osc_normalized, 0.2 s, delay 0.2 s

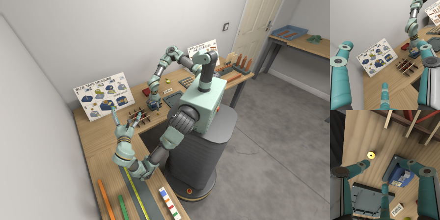R 430 -77 66, 0 0 -100, 83 -56 0, 74, tips 0 -45 147, 39 23 147, -39 23 147. L 340 321 372, 66 -75 -7, -75 -66 3, 142, tips 0 82 147, 71 -41 147, -71 -41 147. Base. Camera -136 648 979, 37 -58 -73, -86 -52 -3

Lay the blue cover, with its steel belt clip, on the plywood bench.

[0.080, -0.057, -0.055, 0.000, 0.005, 0.068, -0.06, 0.000, 0.000, 0.000, 0.000, 0.000, 0.000, 0.000, 0.000, 0.000, 0.000, 0.000, 0.000, 0.000, 0.000, 0.000, -1.00, 0.000, 0.000, 0.000, 0.000, 0.000, 0.000, 0.000, 0.000, 0.000, 0.000, 0.000, 0.000]
